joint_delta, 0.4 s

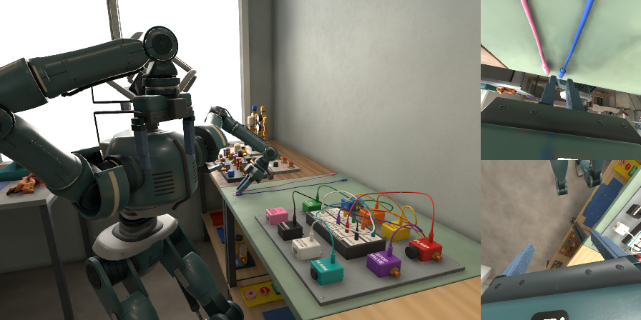R joints 156 45 -110 107 -38 105 -119, 300 -189 367, 0 0 -100, 0 100 0, 110. L joints 65 127 -99 118 116 -95 -148, 42 442 30, -47 -53 -71, 75 -66 0, 20. Torso joints 294. Base. Camera 750 -601 519, -54 80 -27, 83 55 -3

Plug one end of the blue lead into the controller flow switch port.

L499482475488491523495500 B500500500
